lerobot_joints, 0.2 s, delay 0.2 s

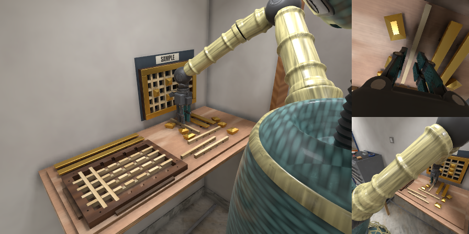R joints 153 42 1 105 -49 -54 27, 671 -507 67, -1 0 -100, -24 -97 0, 26. Torso joints 512. Camera 96 335 533, 55 -73 -41, -81 -58 -3
{"j1.pos": 153.0, "j2.pos": 41.9, "j3.pos": 0.7, "j4.pos": 104.8, "j5.pos": -48.6, "j6.pos": -53.5, "j7.pos": 26.9, "grip.pos": 24, "t1.pos": 511.5}

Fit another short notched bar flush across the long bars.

{"j1.pos": 151.9, "j2.pos": 41.8, "j3.pos": 0.2, "j4.pos": 104.7, "j5.pos": -49.2, "j6.pos": -52.1, "j7.pos": 26.9, "grip.pos": 24, "t1.pos": 511.5}
